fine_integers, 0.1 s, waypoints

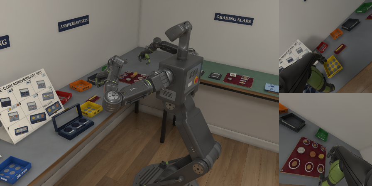R 509 -354 156, 0 0 -100, 99 -13 0, 37, tips 15 11 114, 15 81 112, 6 44 74, -9 41 66, -21 39 60. L 382 279 202, -1 0 -100, -100 0 1, 77, tips 15 -1 125, 24 -93 125, 6 -93 125, -10 -40 66, -22 -39 60. Base. Camera -624 1451 944, 48 -75 -45, -82 -56 6
50851,-35365,15628,23640,20660,51,3653,1548,1072,11385,1509,8080,11166,614,4372,7430,-946,4052,6628,-2100,3901,5996,38172,27896,20220,22173,-22198,-78,7658,1470,-120,12454,2379,-9254,12537,582,-9303,12550,-961,-4009,6597,-2171,-3894,5972,0,0,0

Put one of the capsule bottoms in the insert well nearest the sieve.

52668,-39497,9354,24006,20157,103,3273,1548,1372,10985,1509,7980,11066,614,4374,7513,-950,4064,6624,-2100,3901,5896,38149,27938,20264,22169,-22195,-84,7627,1473,-112,12455,2373,-9210,12607,575,-9222,12549,-965,-4006,6578,-2155,-3895,5923,-6,-23,-5
